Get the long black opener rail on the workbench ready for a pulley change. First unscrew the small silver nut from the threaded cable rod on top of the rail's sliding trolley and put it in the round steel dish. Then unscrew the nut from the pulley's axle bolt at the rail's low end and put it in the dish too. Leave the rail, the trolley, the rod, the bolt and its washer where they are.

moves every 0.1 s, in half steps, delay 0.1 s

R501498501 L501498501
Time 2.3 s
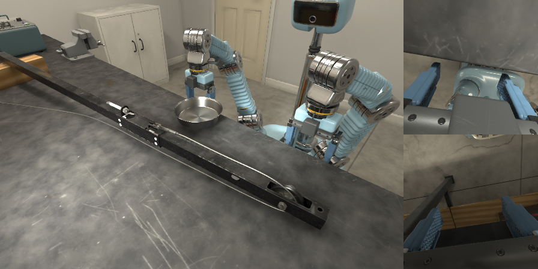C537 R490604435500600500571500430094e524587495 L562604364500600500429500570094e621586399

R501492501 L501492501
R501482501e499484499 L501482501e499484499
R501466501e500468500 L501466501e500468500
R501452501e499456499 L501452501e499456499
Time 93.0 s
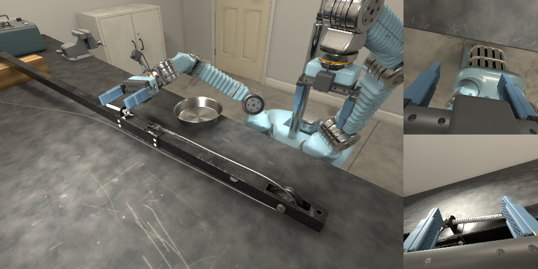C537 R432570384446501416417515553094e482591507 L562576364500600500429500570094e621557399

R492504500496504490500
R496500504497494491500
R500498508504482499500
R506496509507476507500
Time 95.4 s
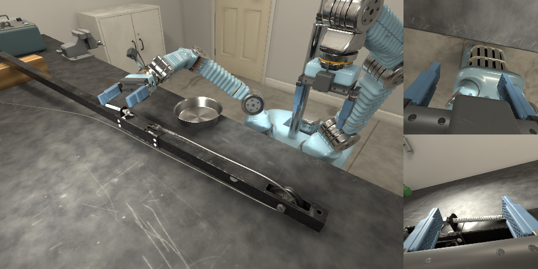C537 R432570385458502409410513542094e486586511 L562576364500600500429500570094e621557399

R494502500490504481500
R497502500492506483500
R501504499496506490500
R506506497
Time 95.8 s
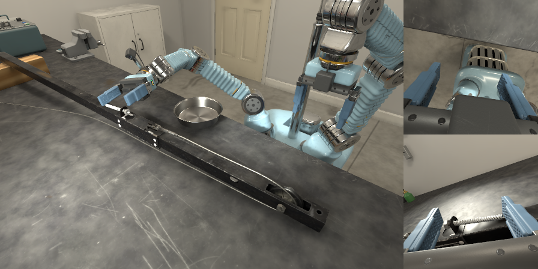C537 R432570384456501410412522543094e485587510 L562576364500600500429500570094e621557399

R509506497501504496500
R507504499503502500500
R506500500504500504500
R504498501507498510500
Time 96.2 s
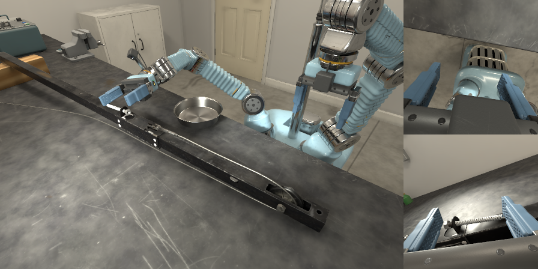C537 R433570384454501411413521545094e485587510 L562576364500600500429500570094e621557399

R504498501508496511500
R506496503506496509500
hold
hold
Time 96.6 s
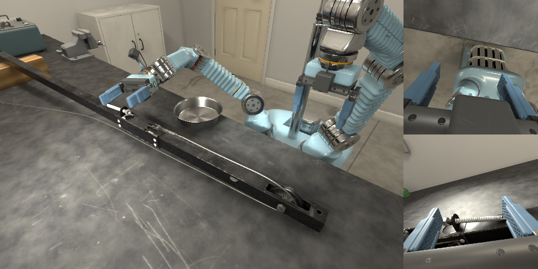C537 R433570384456502410411513544094e487584510 L562576364500600500429500570094e621557399

hold
R500506497500502500500
R499512496499504499500
R499512496499508499500
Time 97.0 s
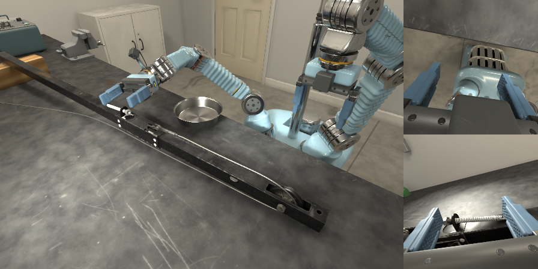C537 R433570384456502410411513544094e487585510 L562576364500600500429500570094e621557399

R496508496500512497500
R493506496499514493500
R493506496497516491500
R490506496499516493500
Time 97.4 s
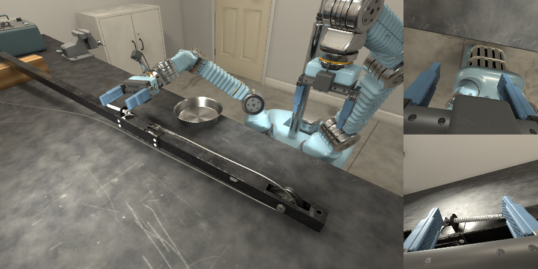C537 R433571383450501414414513550094e485588509 L562576364500600500429500570094e621557399

R490508496500516494500
R492504500497510491500
R496502501496500490500
R500498506500486494500
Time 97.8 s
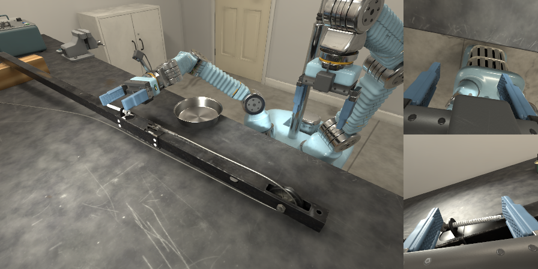C537 R432570383442501419420516557094e484588506 L562576364500600500429500570094e621557399

R504496507506476506500
R508496506506476509500
R513496504503480506500
R510502502
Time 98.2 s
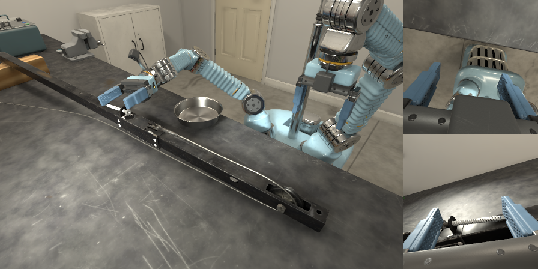C537 R432570384452502412413514547094e486586509 L562576364500600500429500570094e621558399

R503510500500500500500
R500510497499508499500
R497508497499514496500
R494506497499516493500
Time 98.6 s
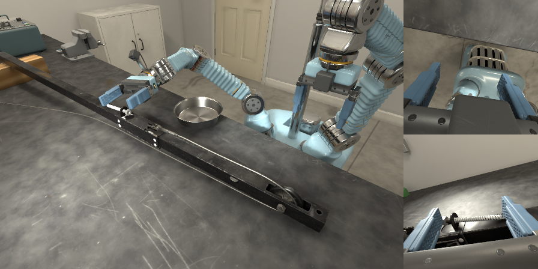C537 R433571383454501411412513545094e486586510 L562576364500600500429500570094e621557399

R492506497497516491500
R490506496499516493500
R490506496500516494500
R492504500497510491500
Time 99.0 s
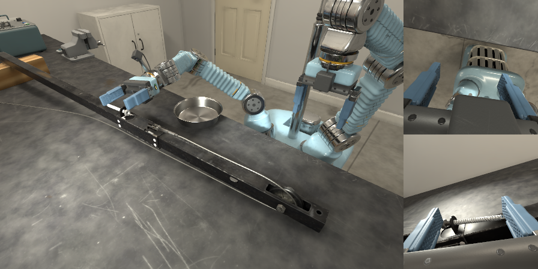C537 R432570383446501416417515553094e484588507 L562576364500600500429500570094e621557399

R494502503496500490500
R500498506499488496500
R504496507506478503500
R508496506507476507500
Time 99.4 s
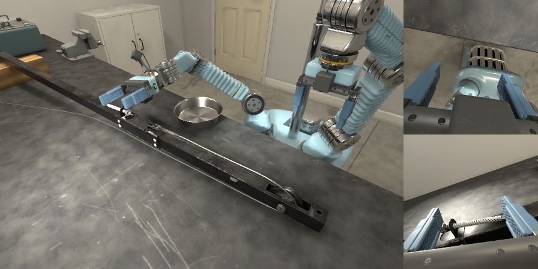C537 R432570383447502415416517552094e485586508 L562576364500600500429500570094e621558399

R511494506504480507500
hold
R504496501499496501500
hold
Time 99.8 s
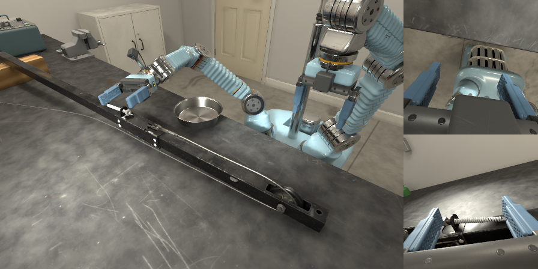C537 R433570384457502410411513543094e488583510 L562576364500600500429500570094e621557399

hold
hold
R504504501501504499500e501498499
R504512499501508499500e500500497
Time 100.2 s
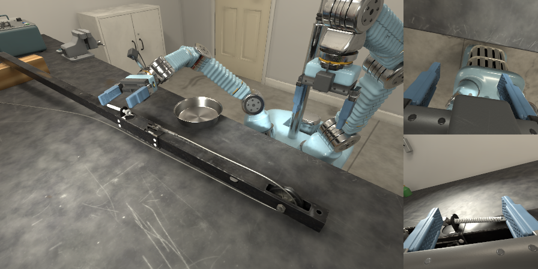C537 R433570384457502410410513543094e488583510 L562576364500600500429500570094e621557399

R503510497499512499500e494506494
R499506496499514496500e486516491
R496504496499514493500
R493504496497514491500
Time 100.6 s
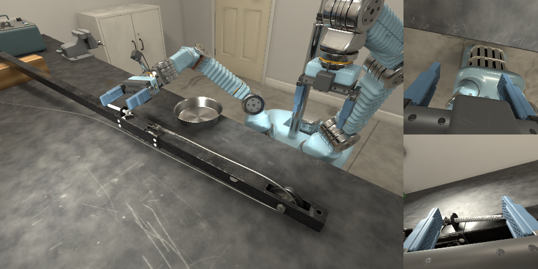C537 R433571383451501413414513549094e487584509 L562576364500600500429500570094e621557399

R492506497497516494500
R490506496499516496500
R493504498497508491500
R493500501496498490500
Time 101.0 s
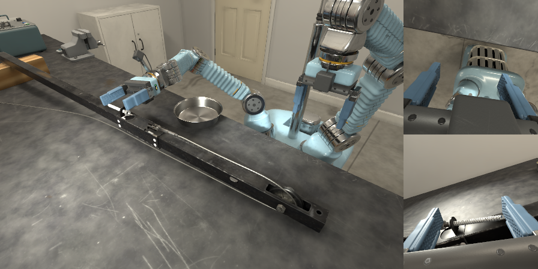C537 R432570383443501418419516556094e485586507 L562576364500600500429500570094e621557399

R500498506501486496500
R504494507506478506500
R510494507506476509500
R515494504503482506500
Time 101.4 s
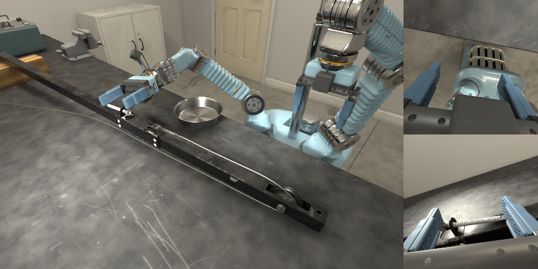C537 R432570383449502414415516551094e487584508 L562576364500600500429500570094e621558399

R511494503501490504500
hold
R501498501
hold
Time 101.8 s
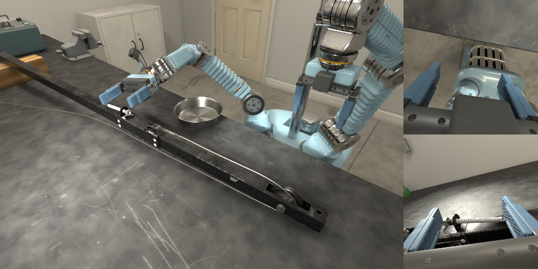C537 R433570384456502410411512544094e490580509 L562576364500600500429500570094e621558399

hold
R504508499500504497500
R503514497500508497500
R499510499499512499500
R494506497499512496500
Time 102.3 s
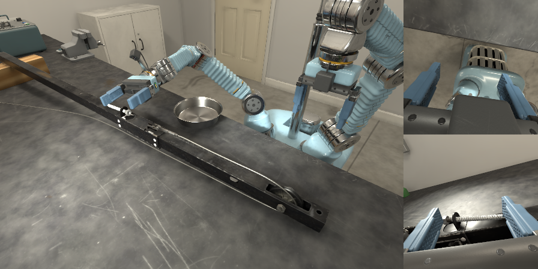C537 R434571383453502412412513547094e487584509 L562576364500600500429500570094e621557399

R493506496499514493500
R492504497497516491500
R492506497499514493500
R492506497497512494500
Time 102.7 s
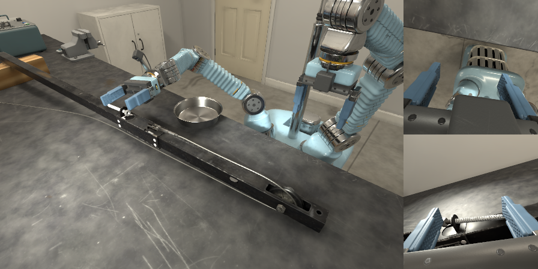C537 R433570383446501416417515553094e486586508 L562576364500600500429500570094e621557399

R492504500497506491500
R494502503496500490500
R497498506501488496500
R503494509506478506500
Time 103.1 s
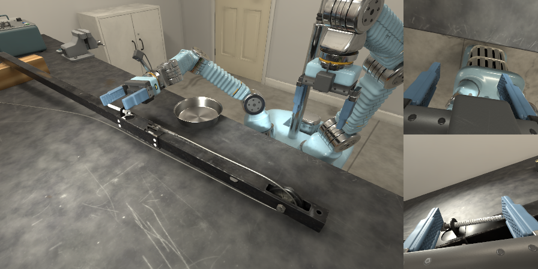C537 R432570383444501417419519556094e486586507 L562576364500600500429500570094e621558399

R508494506506478509500
R517492503503484506500
R514496500503492503500
hold
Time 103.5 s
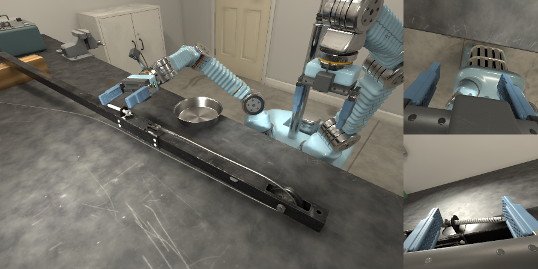C537 R434570383455502411412514545094e490581509 L562576364500600500429500570094e621558399

hold
hold
R510494510
R520490520
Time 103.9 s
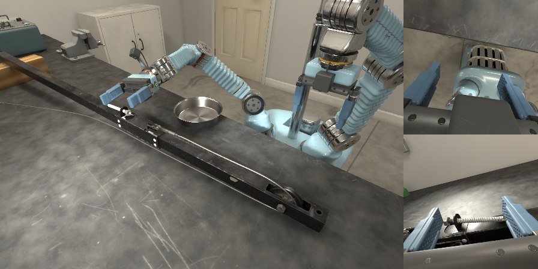C537 R434570384455503411412513545094e490581509 L562576364500600500429500570094e621557399

R532490530
R536494532
R527498522
R513498510
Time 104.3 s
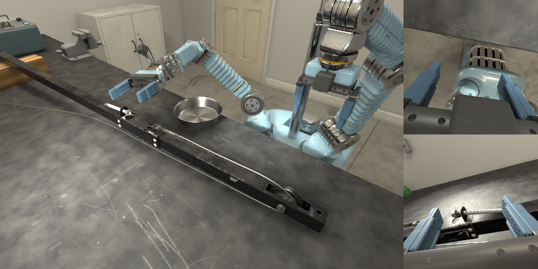C537 R440569389455502411412513545094e493579515 L562576364500600500429500570094e621557399

hold
hold
hold
R513508476506522500460
R525516457511542500460
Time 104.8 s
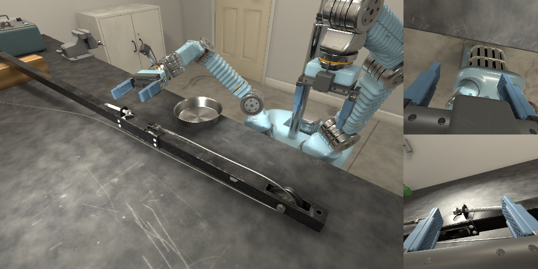C537 R440569390455503411412513545094e494579517 L562576364500600500429500570094e621558399

R537510452510536502460
R539502465504516501460
R526502478500504500460
R510504485500502500469
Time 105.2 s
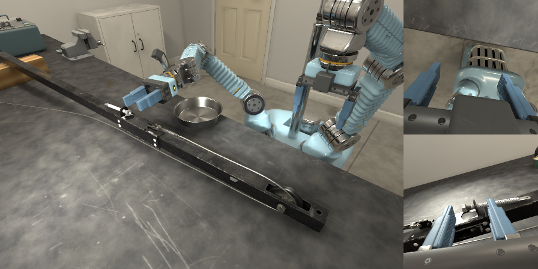C537 R446571382438507422422509562044e491579506 L562576364500600500429500570094e621557399

R500500489500500500500
R497498491
R494498491
R492498489
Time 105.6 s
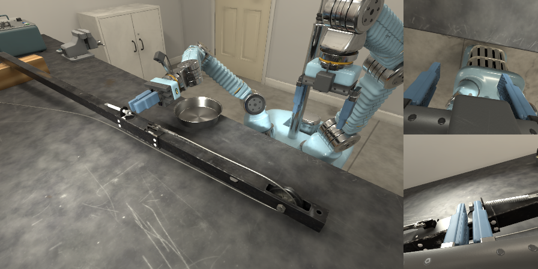C537 R446572379438507422423510562013e490580503 L562576364500600500429500570094e621557399

R492498489
R494498491
R497496497
hold
